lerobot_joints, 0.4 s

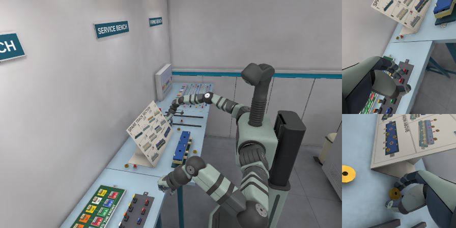R joints 104 37 40 44 18 -52 -95, 642 -355 12, 0 0 -100, 64 77 0, 34, tips 13 16 104, 20 62 105, 5 63 105, -8 34 56. L joints 146 84 63 112 78 -14 -83, 428 373 152, 0 0 -100, -90 43 0, 24, tips 13 -21 104, 19 -57 105, 5 -57 105, -8 -34 55. Torso joints 671. Base. Camera 234 893 842, 26 -84 -48, -96 -26 -6
{"right_j1.pos": 103.8, "right_j2.pos": 37.3, "right_j3.pos": 39.8, "right_j4.pos": 43.9, "right_j5.pos": 17.8, "right_j6.pos": -52.2, "right_j7.pos": -95.0, "right_grip.pos": 42, "right_thumb_x.pos": 13.0, "right_thumb_y.pos": 15.9, "right_thumb_z.pos": 104.3, "right_index_x.pos": 19.6, "right_index_y.pos": 62.4, "right_index_z.pos": 105.0, "right_middle_x.pos": 5.4, "right_middle_y.pos": 63.2, "right_middle_z.pos": 105.1, "right_ring_x.pos": -8.1, "right_ring_y.pos": 33.8, "right_ring_z.pos": 55.8, "left_j1.pos": 146.3, "left_j2.pos": 84.2, "left_j3.pos": 63.3, "left_j4.pos": 111.7, "left_j5.pos": 77.9, "left_j6.pos": -13.6, "left_j7.pos": -82.9, "left_grip.pos": 29, "left_thumb_x.pos": 12.6, "left_thumb_y.pos": -21.1, "left_thumb_z.pos": 104.1, "left_index_x.pos": 19.5, "left_index_y.pos": -57.3, "left_index_z.pos": 105.0, "left_middle_x.pos": 4.7, "left_middle_y.pos": -57.3, "left_middle_z.pos": 105.0, "left_ring_x.pos": -8.1, "left_ring_y.pos": -34.0, "left_ring_z.pos": 55.1, "t1.pos": 671.4, "forward.pos": 0.0, "left.pos": 0.0, "turn_left.pos": 0.0}

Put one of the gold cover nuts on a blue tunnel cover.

{"right_j1.pos": 103.8, "right_j2.pos": 37.2, "right_j3.pos": 39.8, "right_j4.pos": 43.9, "right_j5.pos": 17.8, "right_j6.pos": -52.2, "right_j7.pos": -95.0, "right_grip.pos": 25, "right_thumb_x.pos": 13.0, "right_thumb_y.pos": 23.1, "right_thumb_z.pos": 104.4, "right_index_x.pos": 19.8, "right_index_y.pos": 55.3, "right_index_z.pos": 105.2, "right_middle_x.pos": 5.4, "right_middle_y.pos": 54.6, "right_middle_z.pos": 105.1, "right_ring_x.pos": -8.2, "right_ring_y.pos": 34.1, "right_ring_z.pos": 55.7, "left_j1.pos": 146.3, "left_j2.pos": 84.1, "left_j3.pos": 63.3, "left_j4.pos": 111.7, "left_j5.pos": 77.9, "left_j6.pos": -13.6, "left_j7.pos": -82.9, "left_grip.pos": 30, "left_thumb_x.pos": 12.5, "left_thumb_y.pos": -21.1, "left_thumb_z.pos": 104.1, "left_index_x.pos": 19.4, "left_index_y.pos": -57.3, "left_index_z.pos": 105.0, "left_middle_x.pos": 4.7, "left_middle_y.pos": -57.3, "left_middle_z.pos": 104.4, "left_ring_x.pos": -8.1, "left_ring_y.pos": -33.9, "left_ring_z.pos": 54.6, "t1.pos": 671.4, "forward.pos": 0.0, "left.pos": 0.0, "turn_left.pos": 0.0}
